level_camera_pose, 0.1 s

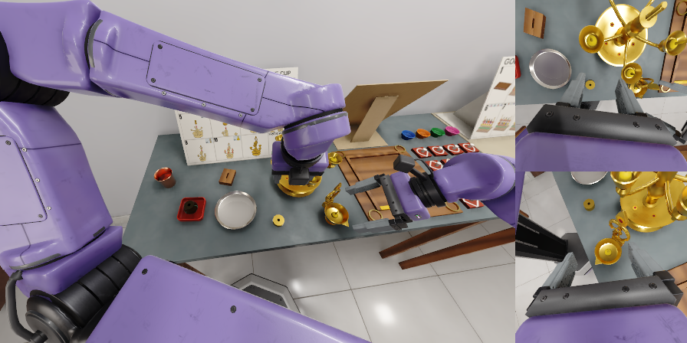R 246 394 194, -64 76 10, 15 0 99, 94. L 80 330 242, 6 96 28, 100 -4 -6, 56. Base. Head 18 52. Camera 497, 0 79 62, 100 0 0
R561598298436576510515500599094 L520582311506596528600496494056 B500500500 E500500

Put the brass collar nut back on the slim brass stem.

R561599298 L516596301499600509593498536056 E501499
